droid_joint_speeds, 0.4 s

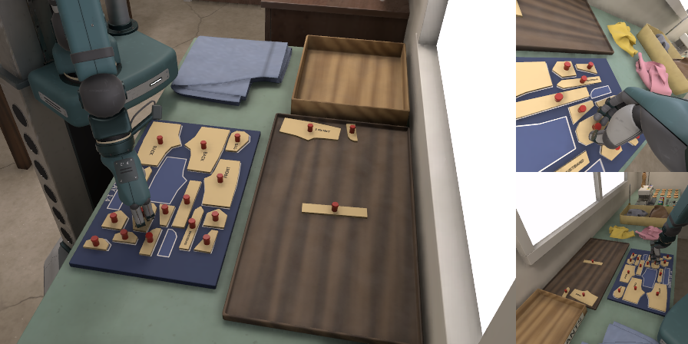R joints 26 14 137 8 3, 410 -149 36, -23 14 -96, 85 -45 -27, 19, tips 15 30 125, 24 63 125, 7 64 125. Torso joints 556. Base. Camera 1023 -493 738, -50 55 -67, 74 67 0

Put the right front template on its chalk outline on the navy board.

[0.00, -0.11, -0.02, 0.13, 0.00, 0.80, 0.000, 0.000, 0.000, 0.000, 0.000, 0.000, 0.000, 0.000, 0.000, 0.000, 0.000, 0.000, 0.000]
